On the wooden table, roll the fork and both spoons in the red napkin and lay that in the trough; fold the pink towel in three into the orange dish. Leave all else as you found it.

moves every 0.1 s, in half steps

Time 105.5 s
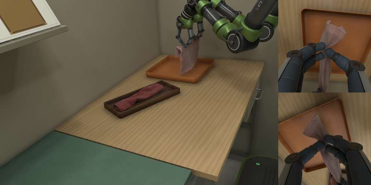C525 R573604642501600500568499427000t500491645i512507647m488507647e651590593 L552604609500600499415501553000t500509644i512493646m488494646e601581528

R448550532502498501500 L449550533
R452552529 L452554529
R452554529502496501500 L453556528
R453556528 L453556528
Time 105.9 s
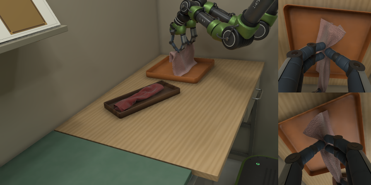C525 R564612647501600500569499427000t500491645i512507647m488507647e646588595 L544613615500600499415500553000t500509644i512493646m488494646e597578531

R453556528502496501500 L451556527
R453556528 L453554528
R453554528502496501500 L453556528
R453554528 L454554526
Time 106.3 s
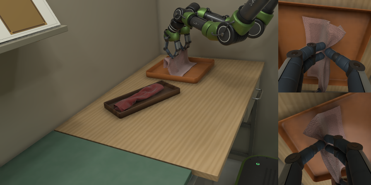C525 R556622652501600500570500429000t500491645i512507647m488507647e641586598 L535622620500600499415500553000t500509644i512493646m488494646e593573535

R458548524 L458548524
R465540522500498500500 L465540522
R478526514 L478526514
L489512505
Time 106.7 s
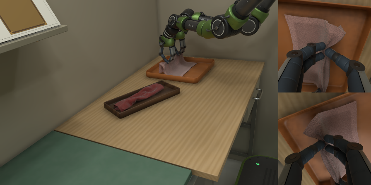C525 R550629656501600500571499430000t500491645i512507647m488507647e637583601 L530630624500600499415500553000t500509644i512493646m488494646e588567540

hold
R502496497500500503500
hold
hold
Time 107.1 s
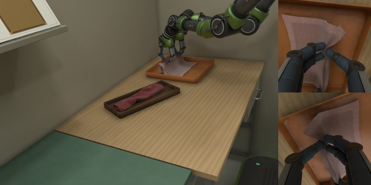C525 R549630657500600500571500430000t500491645i512507647m488507647e637583601 L529630624500600500415500553000t500509644i512493646m488494646e588567541

hold
hold
hold
R500496497
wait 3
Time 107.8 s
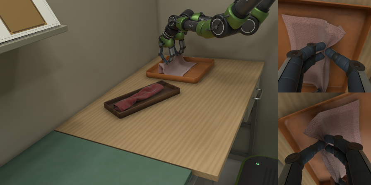C525 R549630657500600500571500430000t500491645i512507647m488507647e637583601 L529631624500600500415500553000t500509644i512493646m488494646e588567541

R510502493 L509502491500502500500
R520504485 L520504485
R534510477 L535510476
R542514469 L544510470
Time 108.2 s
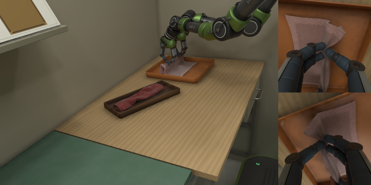C525 R552631655500600500571500430000t500491645i512507647m488507647e639584600 L532632622500600500416500554000t500509644i512493646m488494646e590570538

R549518466 L551516467
R551520463 L552518466
R549522466 L551522467
R545524468 L545524468
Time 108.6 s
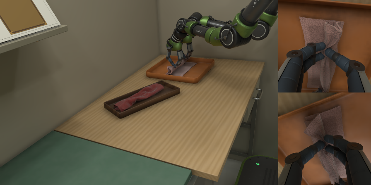C525 R559634650500600500571500430000t500491645i512507647m488507647e647589595 L539634618499600500416500554000t500509644i512493646m488494646e595577532

R539528474 L541528473
R535530476 L536530477
R530528479 L530528479
R523522485 L523522482
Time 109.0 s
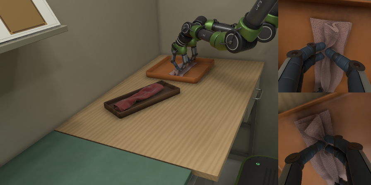C525 R566640646500600500571500430000t500491645i512507647m488507647e653591591 L546640613500600500416500554000t500509644i512493646m488494646e600581527

R514512490 L514512488
L507506493
hold
L501500498
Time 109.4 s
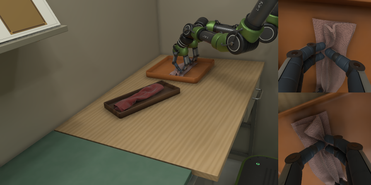C525 R567641645500600500571500430000t500491645i512507647m488507647e655592590 L547641613500600500416500554000t500509644i512493646m488494646e601582526

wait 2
Rt500523487i500482491m500482491 Lt500479488i500516491m500515492
Rt500508494i500495496m500495496 Lt500493495i500504496m500503497
Rt500491499i500510499m500510499 Lt500509500i500489500m500489500
Rt500485500i500515500m500515500 Lt500515501i500484501m500484501
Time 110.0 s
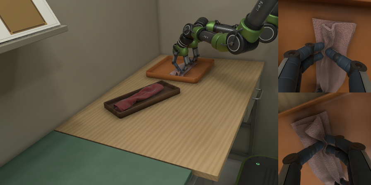C525 R567641645500600500571500430007t500487644i512512645m488511645e655592590 L547641613500600500416500554007t500513644i512488645m488488645e601582526

Rt500484502i500516501m500517501 Lt500517502i500483501m500484501
Rt500490501i500509501m500510501 Lt500509501i500491501m500491501
Rt500497500m500503500 Li500497500
Lm500500501
R507500493t500501500m500499500 L506498495t500499500i500501500
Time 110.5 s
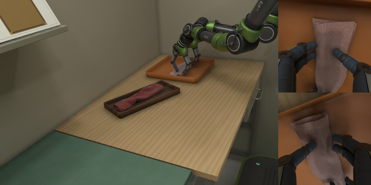C525 R567641645500600500571500430031t500475645i512523646m488524646e655592590 L547641613500600500416500554031t500525645i512476646m488476647e601582526

R519500487 L518498488m500501500
R530500479 L531498481
R537498475 L536496477
R537494475 L537492475
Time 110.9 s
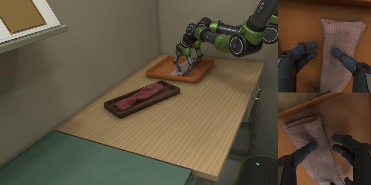C525 R571641643500600500571500430030t500476645i512523646m488523646e659593588 L551641610500600500416500554029t500524645i512477646m488477647e603584523

R536486477 L535486476501500498500
R532470479 L532470479
R530448479 L528448481
R528428478500502500500 L528428481
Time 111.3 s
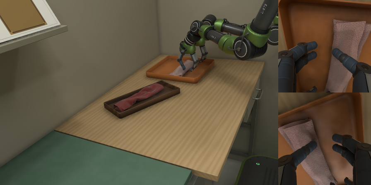C525 R576637639500600500571500430030t500476645i512523646m488523646e664594585 L556637607500600500416500554029t500524645i512477646m488477647e606587518

R529418477 L529418477
R535418468t500495500i500505500m500505500 L534418466500498500500t500505500i500495500m500495500
R539424459500498497500 L538424451
R548436443500494497500 L543436433
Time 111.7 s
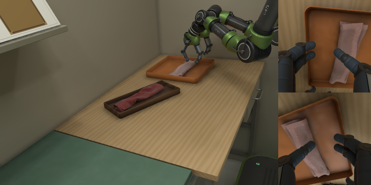C525 R582623634500600500571500430038t500472645i512527647m488527646e667595583 L562623601500600501415500553037t500528645i512473646m488473647e609589515

R555448426500490497500 L550448413498498499500
R562458414500486500500 L555458396
R565466406500484500500 L556466388498496499500
R565472406500484500500 L554472386
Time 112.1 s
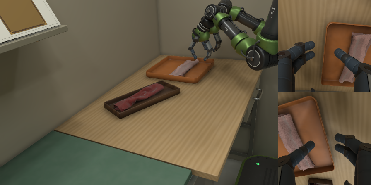C525 R591617622500600501576500435040t500471645i512528647m488528646e677595578 L570616587500600500415500553039t500529645i512472646m488472647e614593503

R560476413498486499500 L552478392500496500500
R552480424498488499500 L546482408
R542486441498490499500 L538486426
R529490459498492499500 L524490449
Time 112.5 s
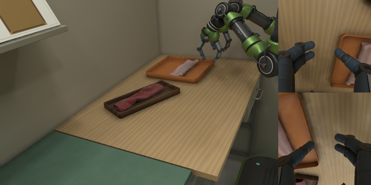C525 R600613609500600501580500440040t500471645i512528647m488528646e688595575 L578613571500600501414499551039t500529645i512472646m488472647e620595489

L513494472
hold
hold
hold
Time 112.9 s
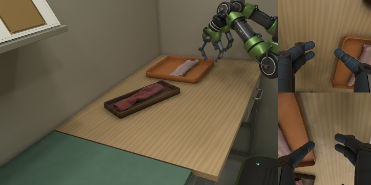C525 R602612606501600500582499442040t500471645i512528647m488528646e690594574 L579612568500600501414500551039t500529645i512472646m488472647e621595486

hold
hold
hold
hold
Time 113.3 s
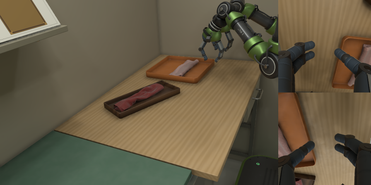C525 R602612606501600500581499442040t500471645i512528647m488528646e690594574 L579612568500600500414500551039t500529645i512472646m488472647e621595486

hold
hold
hold
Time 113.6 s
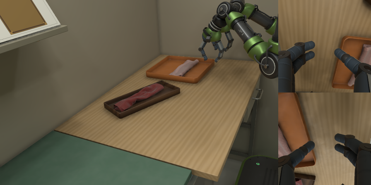C525 R602612607501600500581499442040t500471645i512528647m488528646e690594574 L579612568500600500414500551039t500529645i512472646m488472647e621595486

hold
R502498497
done
